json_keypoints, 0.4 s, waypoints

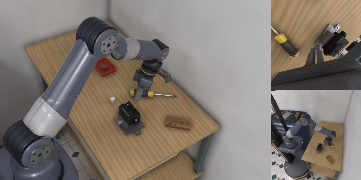R 530 72 73, -36 4 -93, -64 -74 22, 8. Base. Camera -57 -607 997, 46 54 -70, 78 -62 4
{"arm": {"points": [574.1, 67.6, 184.6, 539.4, 82.7, 69.9, 521.5, 62.1, 76.0]}, "base": [0.0, 0.0, 0.000]}

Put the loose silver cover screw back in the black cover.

{"arm": {"points": [519.1, 109.6, 210.2, 510.0, 92.1, 91.1, 487.2, 82.1, 97.1]}, "base": [0.0, -0.1, -0.001]}
